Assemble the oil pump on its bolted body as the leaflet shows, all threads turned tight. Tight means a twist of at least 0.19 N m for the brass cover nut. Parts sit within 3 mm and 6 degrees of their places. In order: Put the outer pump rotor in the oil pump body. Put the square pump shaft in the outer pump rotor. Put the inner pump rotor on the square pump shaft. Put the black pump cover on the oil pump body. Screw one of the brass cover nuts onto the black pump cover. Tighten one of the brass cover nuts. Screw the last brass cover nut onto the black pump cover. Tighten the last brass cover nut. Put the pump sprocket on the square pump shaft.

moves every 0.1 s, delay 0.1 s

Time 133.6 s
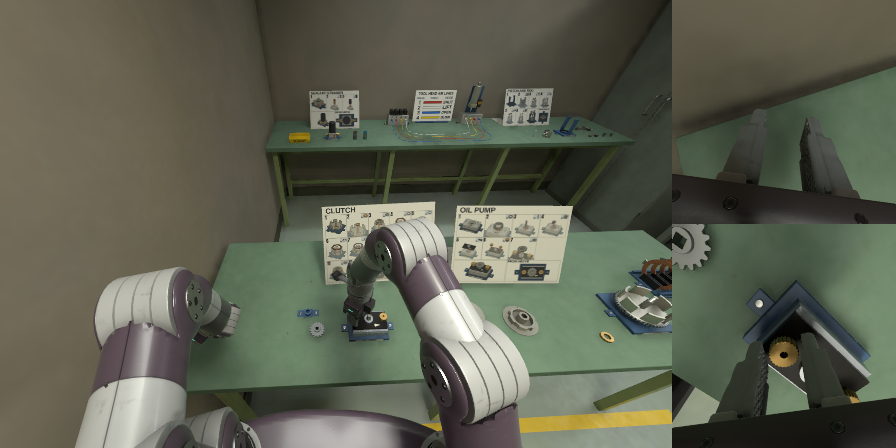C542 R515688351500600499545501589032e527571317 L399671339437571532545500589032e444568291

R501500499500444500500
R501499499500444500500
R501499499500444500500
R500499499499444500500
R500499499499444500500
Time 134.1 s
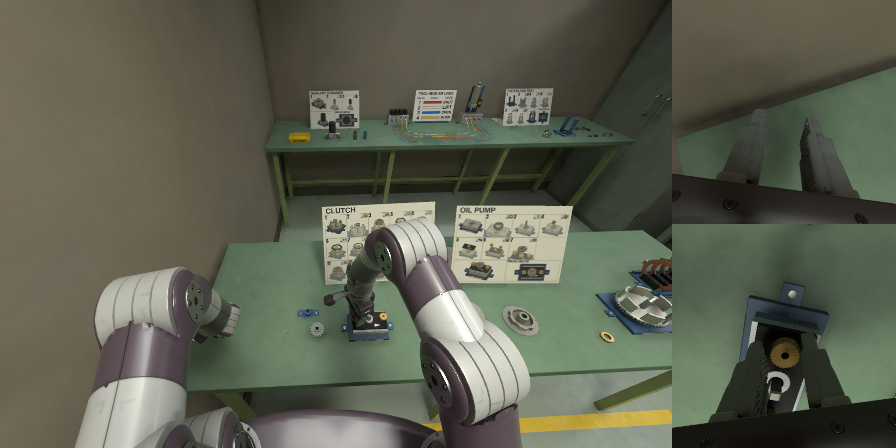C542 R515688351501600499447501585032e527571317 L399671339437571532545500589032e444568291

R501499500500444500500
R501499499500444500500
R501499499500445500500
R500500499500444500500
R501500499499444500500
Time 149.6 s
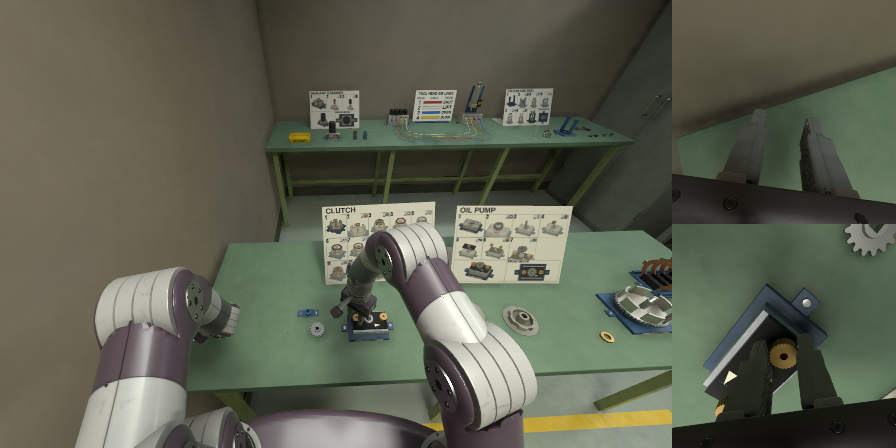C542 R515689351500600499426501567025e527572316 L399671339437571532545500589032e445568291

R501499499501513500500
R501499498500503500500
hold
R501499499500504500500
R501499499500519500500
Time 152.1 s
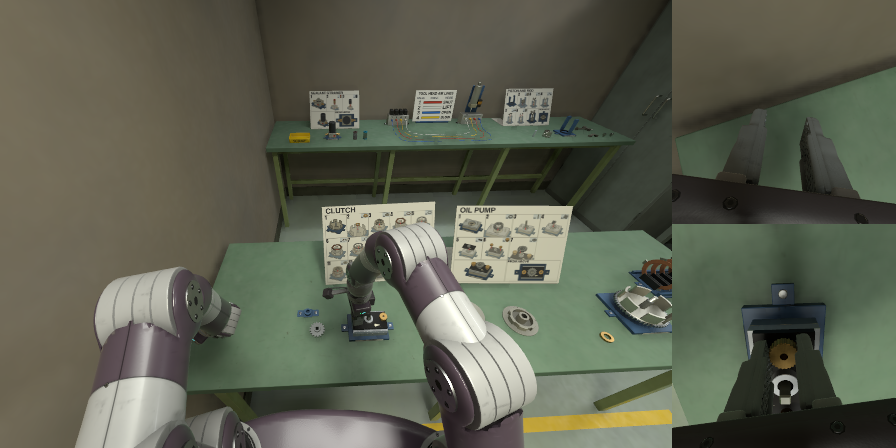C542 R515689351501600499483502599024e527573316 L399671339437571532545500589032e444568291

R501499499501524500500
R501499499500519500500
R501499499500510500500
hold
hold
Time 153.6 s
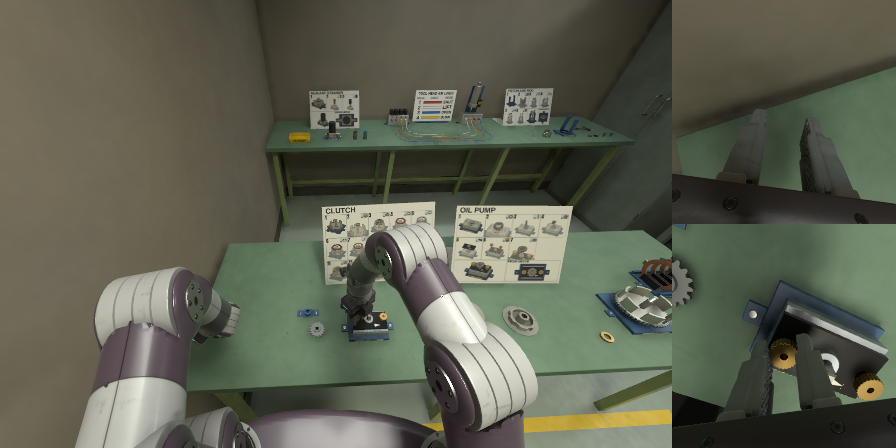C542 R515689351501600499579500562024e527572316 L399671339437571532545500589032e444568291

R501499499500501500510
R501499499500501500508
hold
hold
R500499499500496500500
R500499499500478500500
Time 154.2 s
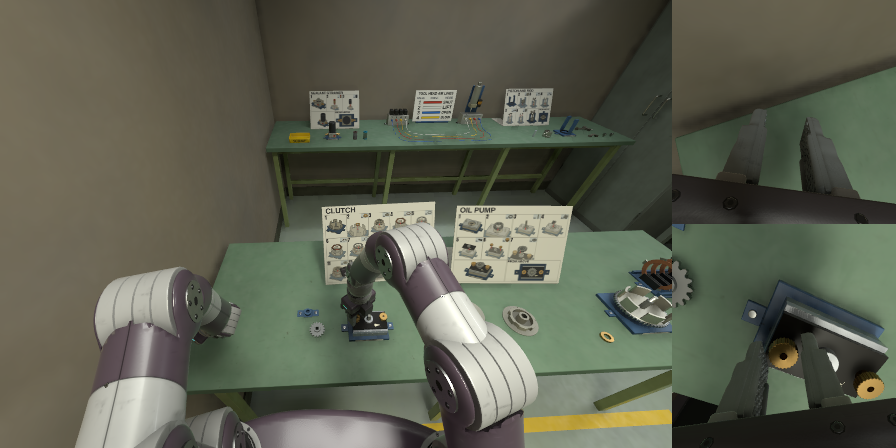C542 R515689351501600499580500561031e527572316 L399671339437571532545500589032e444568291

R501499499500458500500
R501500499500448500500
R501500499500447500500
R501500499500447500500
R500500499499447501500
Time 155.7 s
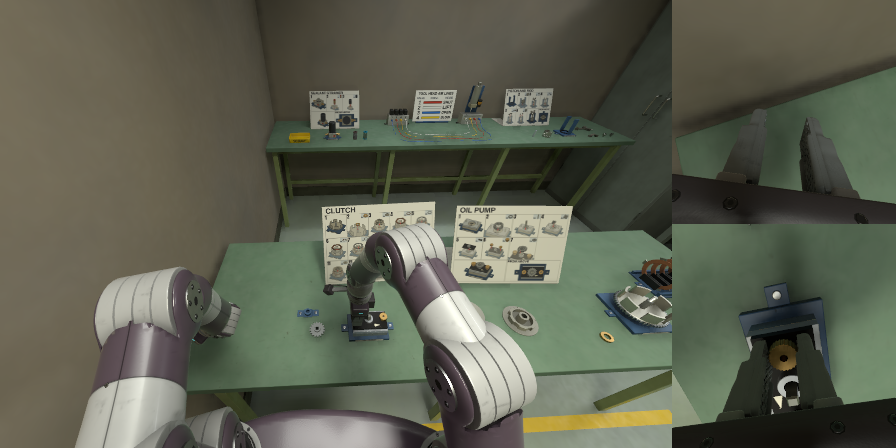C542 R515689351501600499507501600025e527573316 L399671339437571532545500589032e444568291

R500499499500535500500
hold
hold
hold
R501499499500501500510
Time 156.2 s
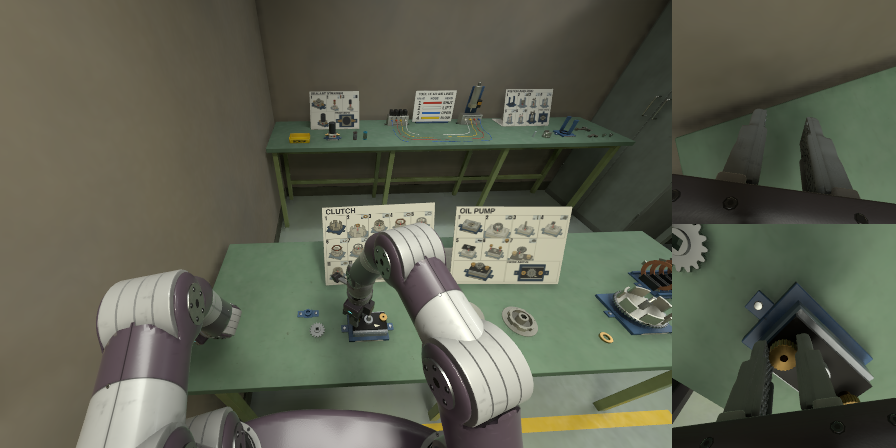C542 R515690351501600499555501583024e527573317 L399672339437571532545500589032e445570291

R501499499500501500508
hold
hold
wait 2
R500492499
R500483499501500500505
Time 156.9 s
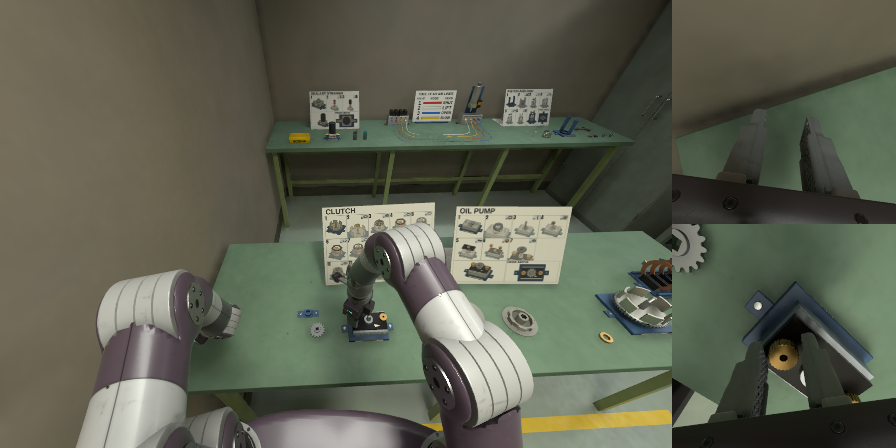C542 R515690351501600499556501583032e527573317 L399672339437571532545500589032e445569291

R498477499502499503500
R494476498504498506508
R486481498505497508500
R480489498506497510507
R476497497506497511500
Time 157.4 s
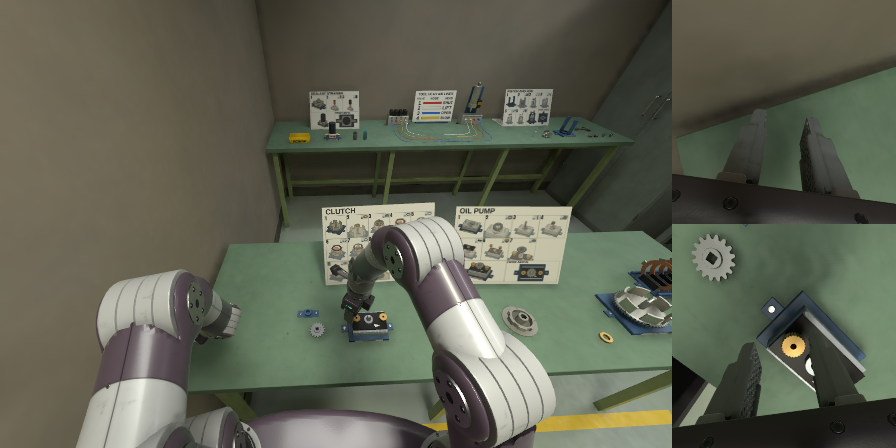C542 R511680351492600505553500585051e528565311 L399672339437571532545500589032e444569291

R475501497506497511508
R473504497507497512500
R470505497508497514509
R468508496509496515500
R468510495509495517500
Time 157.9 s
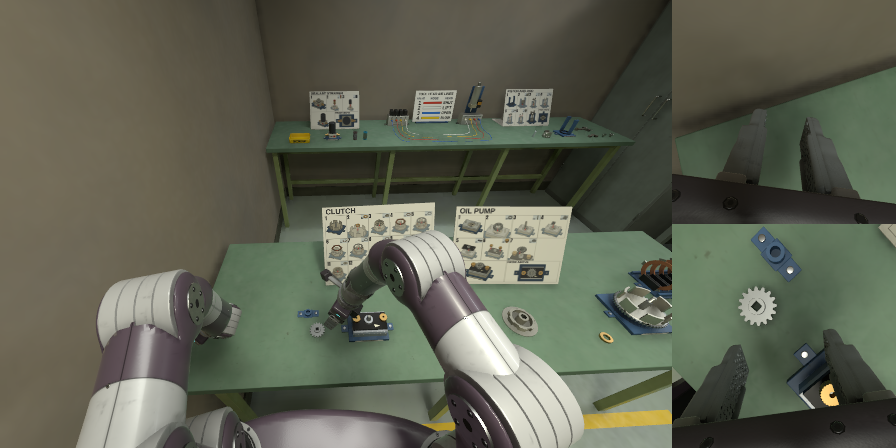C542 R496682350470594517549500587068e528568306 L399672339437571532545500589032e445570291

R470514495509495517500
R474518497508496517500
R483519498507497514500e506536491
R493516499505498510500e505525499
R498509499503499506500 Le500498503
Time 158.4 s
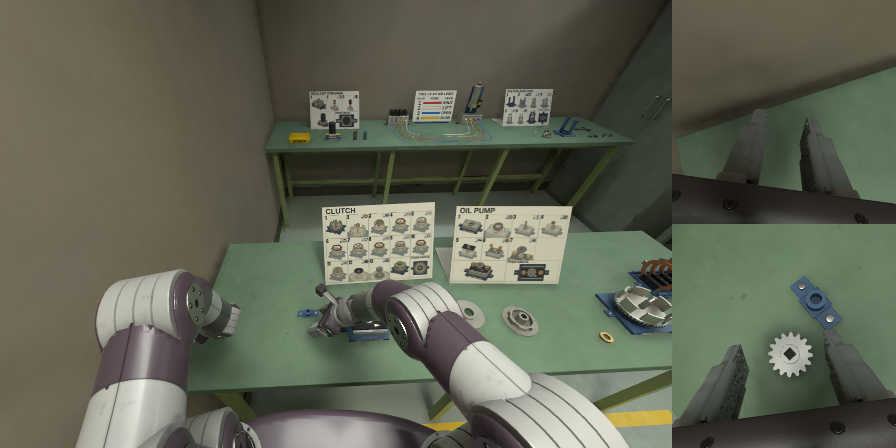C542 R483690349446580526543500590068e530585297 L399671339437571532545500589032e445569291

hold
hold
R501500499
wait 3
R500500500
hold
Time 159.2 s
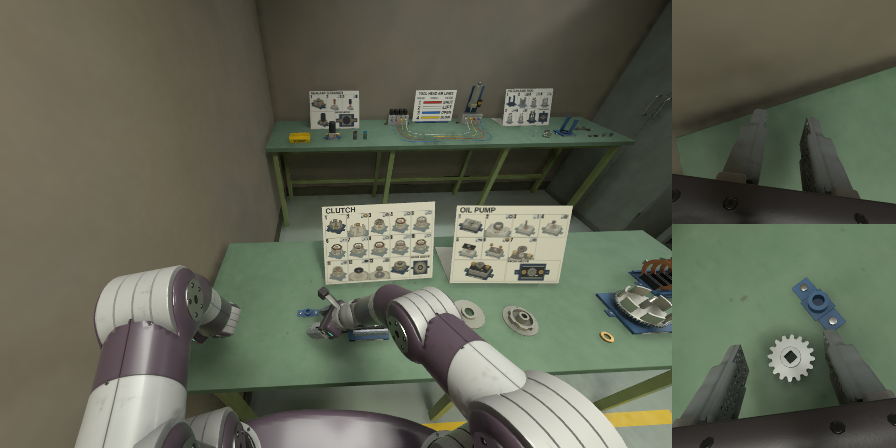C542 R483691349443578527542500591068e531589297 L399671339437571532545500589032e444568291

hold
hold
R498504501500500500497
R496509502500501500494
R496516502e494512509
R497519502e494513512
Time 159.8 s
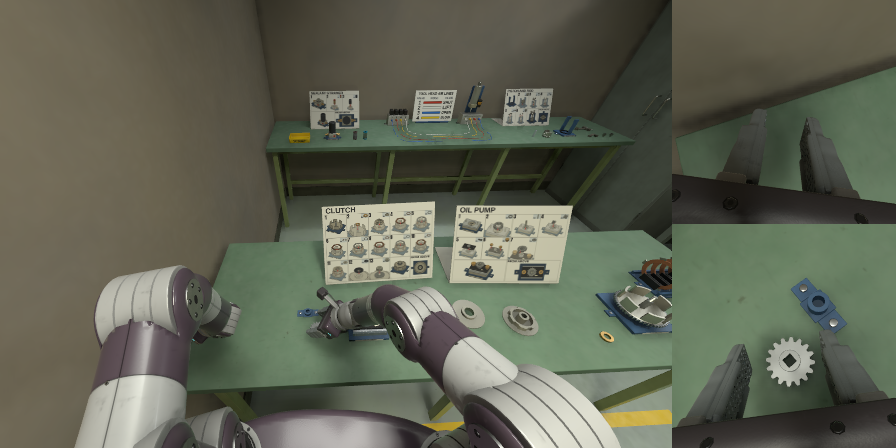C542 R482694350443578527543500591062e530591299 L399671339437571532545500589032e444568291

R499518501e496512510
R500513499
R501507499
hold
hold
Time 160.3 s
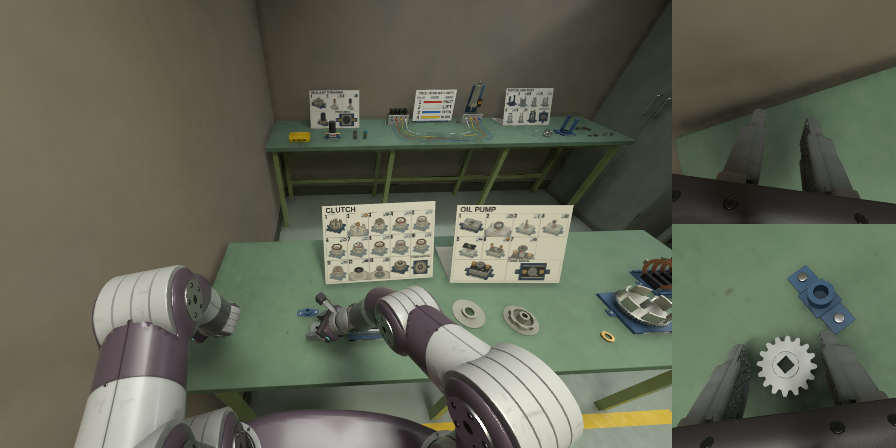C542 R481701350443578527543500590062e528596302 L399670339437571532545500589032e445568291

hold
R500499499500500500483
hold
hold
hold
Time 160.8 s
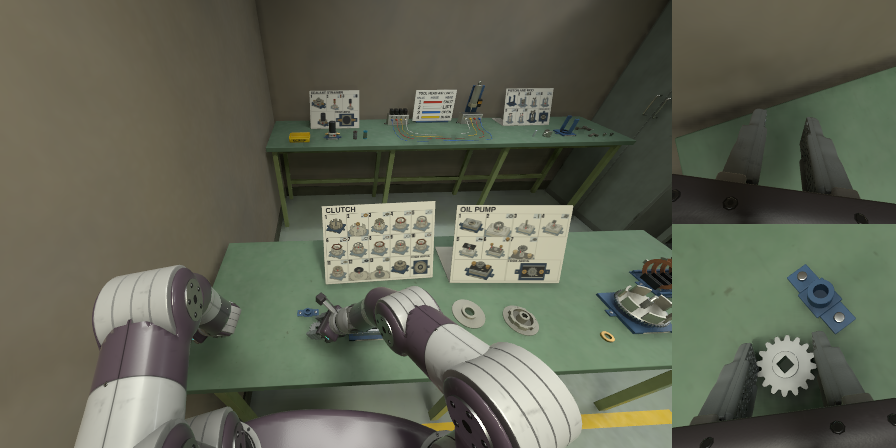C542 R481701350443578527543500590049e528596303 L399670339437571532545500589032e444568291

R501497499e499496503
R501492499500500500493e499492502
R501485499500500500504
R501480499
R500479499
R500483499
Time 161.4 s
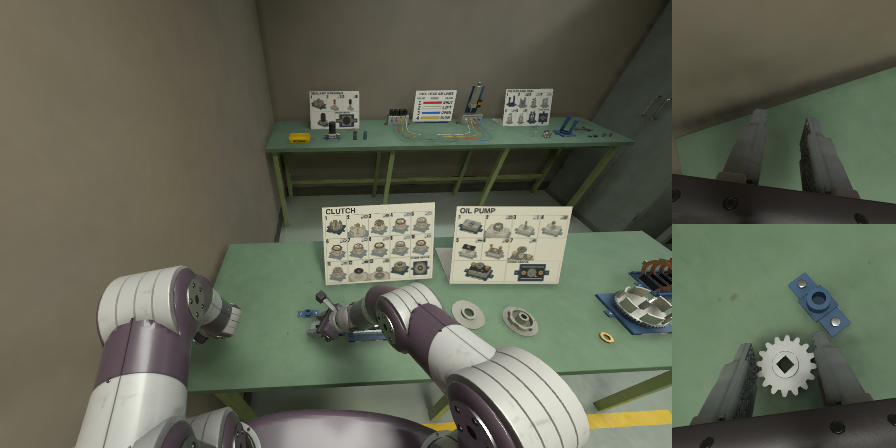C542 R481697350443578527543500590049e528592302 L399672339437571532545500589032e444569292

R500489499
hold
R501498499
hold
hold
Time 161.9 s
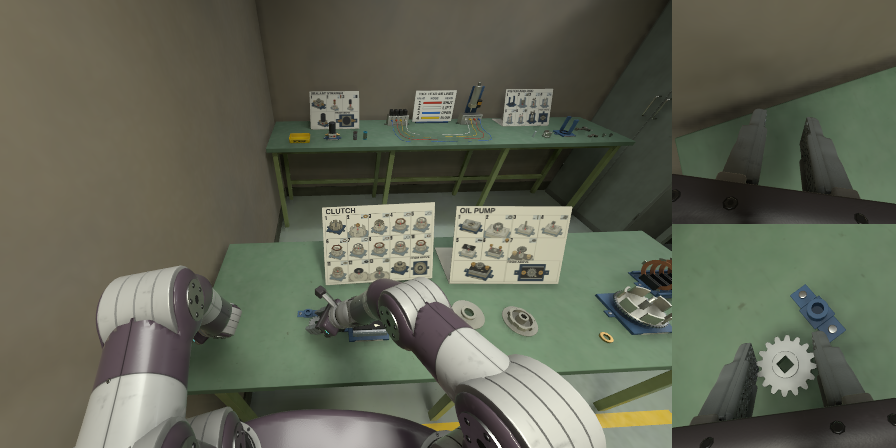C542 R481693350443578527543500590049e528588301 L399672339437571532545500589032e444569292

R507496500
R516492500500501500500
R527486501500502500500
R536483501500503500500
R543480502500503500500
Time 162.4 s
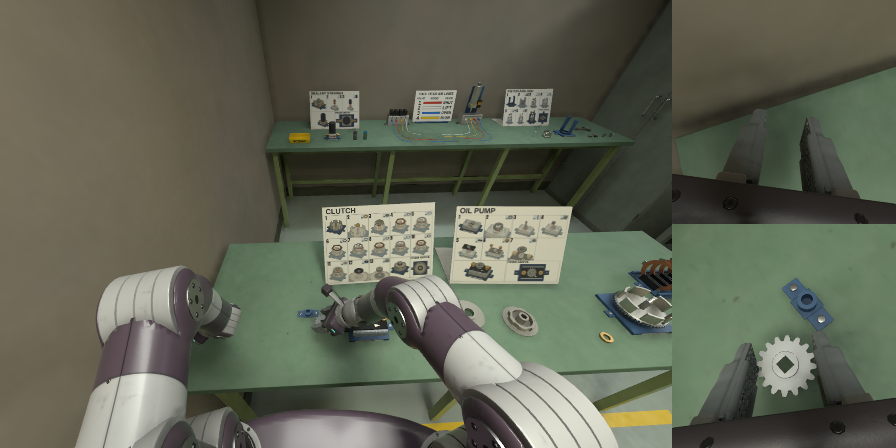C542 R487690351444578528544500590049e532585301 L399672339437571532545500589032e444569292

R547478503500503500500
R548478503500503500500
R548480503499503500500
R546487503499503499500
R542495502
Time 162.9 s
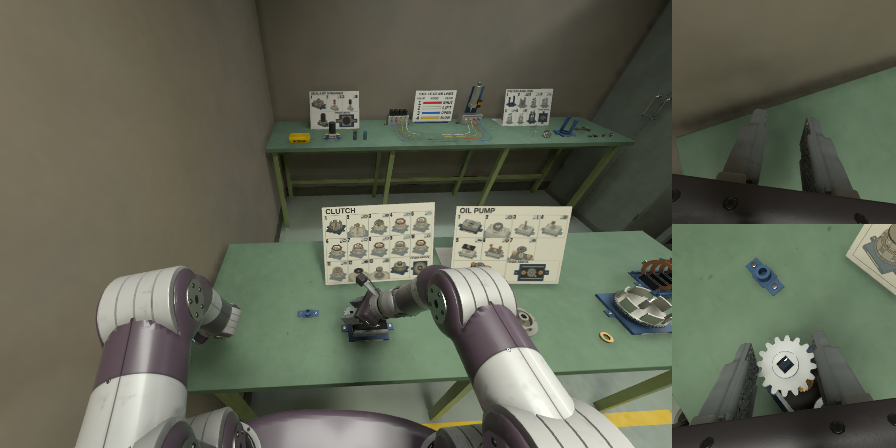C542 R511679352444577531549501587049e545575298 L399672339437571532545500589032e444569292

R527505501500502500500
R513512500
R504509500
hold
hold
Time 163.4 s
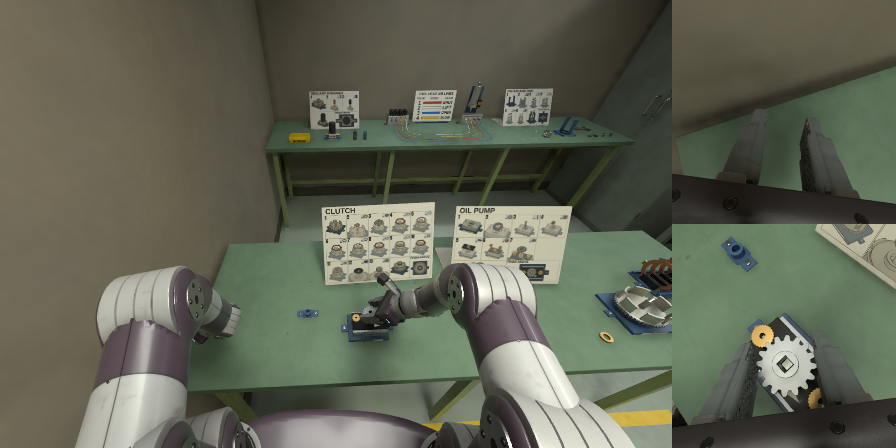C542 R522681353445578532551501586049e551576300 L399672339437571532545500589032e444569292

hold
hold
R500501499
R499502499500500499500
R499502499
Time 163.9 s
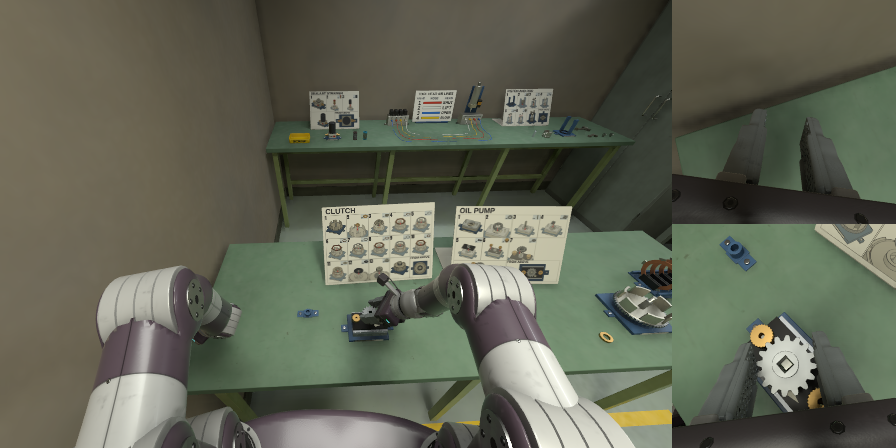C542 R522682353446578532552501586049e551576300 L399672339437571532545500589032e444569292

R499501499
R500502499
R500503499
R500504499
R500506498
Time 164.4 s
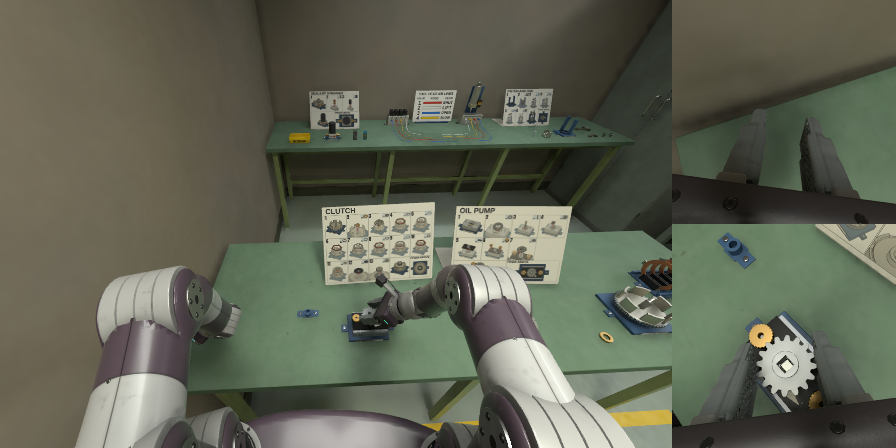C542 R522683353446578532552501586049e550578301 L399672339437571532545500589032e444569292

R501507499
R501506499
R501505499
R500504499
R500502499
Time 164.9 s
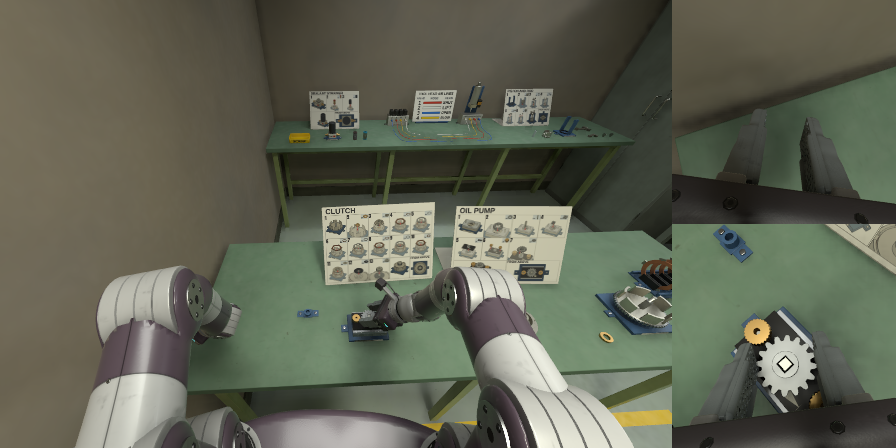C542 R522687353446578532552501586049e551580302 L399672339437571532545500589032e444569292

hold
hold
R500500499500500500510
R500500499500500500508
hold
hold
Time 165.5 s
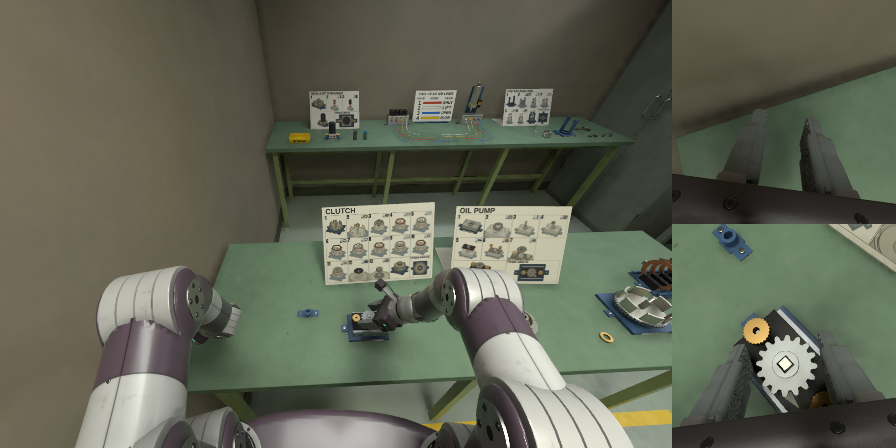C542 R522687353446578532552501586058e551581302 L399672339437571532545500589032e444569292

R501494499
R501487499
R505477496500500500507
R512468491500500500500
R518463488500500500514
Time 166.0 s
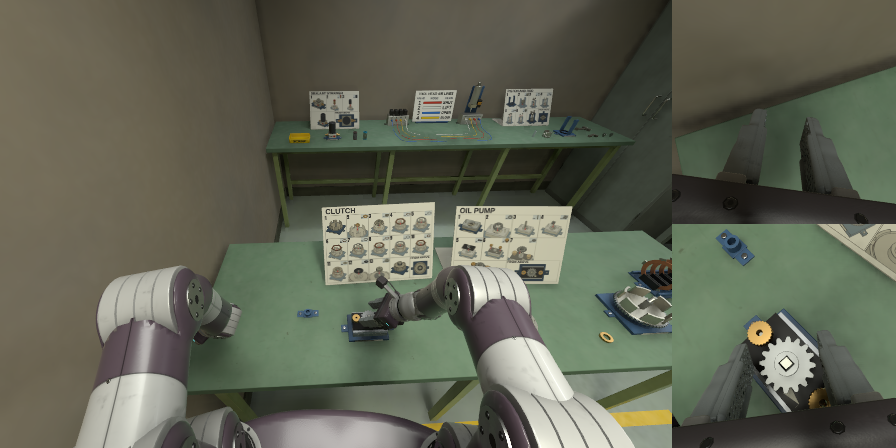C542 R523682353446578532552500586059e551577300 L399672339437571532545500589032e444569292

R521461486
R519466487500500500503
R514476491
R508486494
hold
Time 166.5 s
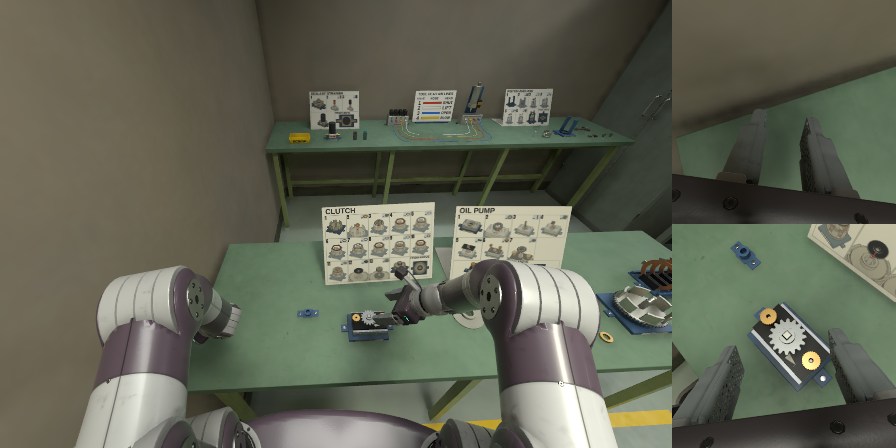C542 R532665347447578533552499585076e554563290 L399672339437571532545500589032e444569292

hold
hold
hold
hold
hold
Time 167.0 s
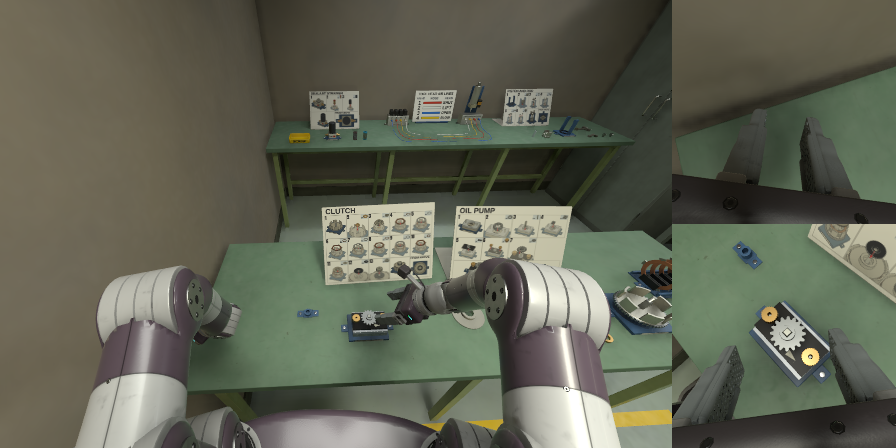C542 R533664347447578533552500585076e554562289 L399672339437571532545500589032e444569292

hold
hold
hold
hold
hold
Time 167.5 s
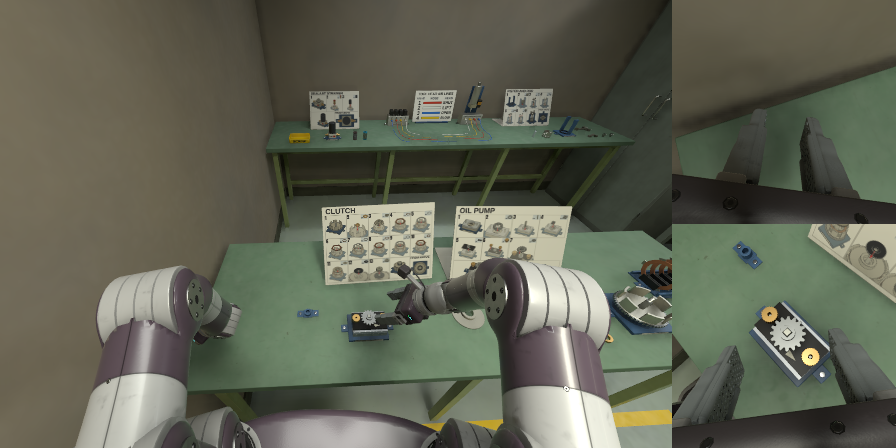C542 R533664347447578533552500585076e554562289 L399672339437571532545500589032e444569292

done
